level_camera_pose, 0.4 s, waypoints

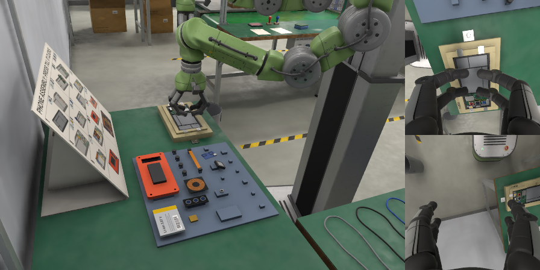R -51 324 1181, 0 100 0, 12 0 -99, 126, tips 18 -74 147, 18 74 147, -18 74 147, -18 -74 147. L -23 483 868, -3 100 2, -98 -3 -20, 12, tips 18 14 130, 18 -14 130, -18 -15 130, -18 15 130. Camera 537, 2 54 84, 100 -5 0
R487581545500600500512500401126t500500500i500500500m500500500r500500500 L494621467497600502402497480012t500500500i500500500m500500500r500500500

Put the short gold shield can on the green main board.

L497621431492599512401491514012t500499500i500501500m500501500r500499500
